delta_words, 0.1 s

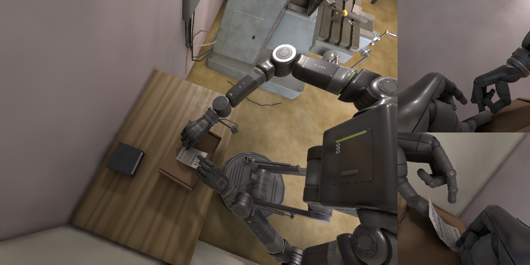R 24 737 191, -43 80 -42, -57 -61 -55, 0, tips 21 44 80, 17 46 124, 6 44 74, -10 41 66, -22 38 59. L 79 699 133, -58 49 65, 46 86 -24, 17, tips 15 -23 125, 15 -68 126, 6 -43 74, -10 -40 66, -22 -39 60. Base. Camera 869, 9 94 33, 100 -10 0

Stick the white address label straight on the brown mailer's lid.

R left 1 down 4 away 2 tipaway 0t500500500i499504501m501500501r500500500l500500500 L right 0 tipaway 0 close 1t500500500i500500500m500500500r500500500l501500499 B500500500
